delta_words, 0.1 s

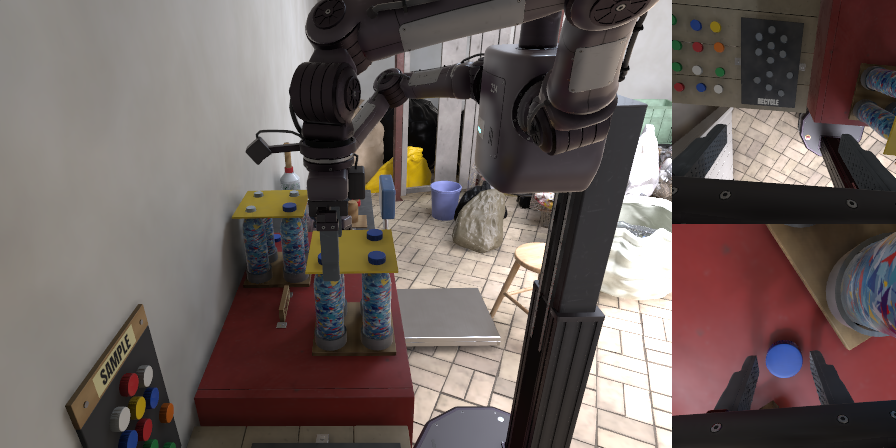R -38 676 1218, -5 100 -8, -85 0 53, 50. L -16 294 537, 0 100 0, 3 0 100, 110. Base. Camera 1602, -2 43 90, 100 4 0

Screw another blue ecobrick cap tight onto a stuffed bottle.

R down 9 tipaway 0 L right 1 tipaway 0 B500500500
